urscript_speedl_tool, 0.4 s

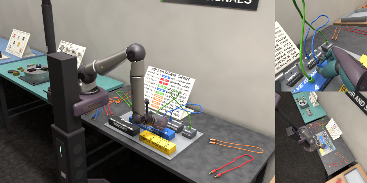R 162 829 1433, 14 62 78, 98 1 -18, 2, tips 16 36 124, 16 61 125, 7 45 63, -10 43 56, -22 42 51. Base. Camera 1726, 1 40 92, 100 -2 0

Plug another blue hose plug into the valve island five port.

speedl(in_tool([0.000, 0.000, 0.000, 0.00, 0.00, 0.00]), a=5)
rq_move(255)
set_thumb([-0.004, 0.000, 0.000])
set_index([0.000, 0.000, 0.000])
set_middle([0.000, 0.000, 0.000])
set_ring([0.000, 0.000, 0.000])
set_little([0.000, 0.000, 0.000])
set_base([0.000, 0.000, 0.000])
